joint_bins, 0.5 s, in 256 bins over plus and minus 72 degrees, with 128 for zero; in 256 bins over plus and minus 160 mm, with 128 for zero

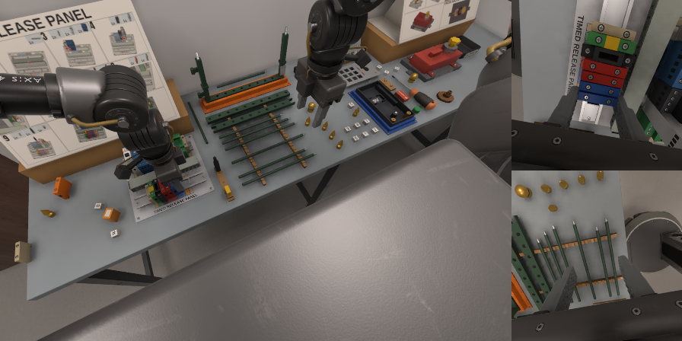R joints 121 50 -119 133 -73 11 79, 401 -320 975, 0 0 -100, -100 -1 0, 59. L joints 98 4 -116 104 -64 2 98, 450 45 844, 0 0 -100, 100 -1 0, 49. Torso joints 710. Base. Camera 109 -29 1387, 43 -21 -88, -44 -90 0

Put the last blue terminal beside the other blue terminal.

128 128 128 127 128 128 127 138 126 128 127 125 129 127 126 83 128 128 128 128
